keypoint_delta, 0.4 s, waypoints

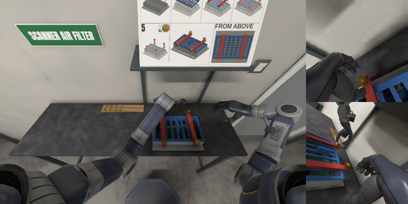R 376 504 341, -31 93 21, -76 -38 53, 65, tips 15 7 124, 21 86 126, 4 87 125, -12 87 122, -28 89 109. L 60 571 433, 0 100 0, 8 0 -100, 42, tips 15 -18 124, 24 -75 125, 6 -75 125, -10 -40 66, -21 -39 60. Base. Head 0 49. Camera 685, 0 75 66, 100 0 0

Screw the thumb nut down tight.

R500500500497498502503502497t500500500i500500500m500500500r500500500l500500500 L501515501499500503501500495t500500500i500500500m500500500r500500500l501500500 B500500500
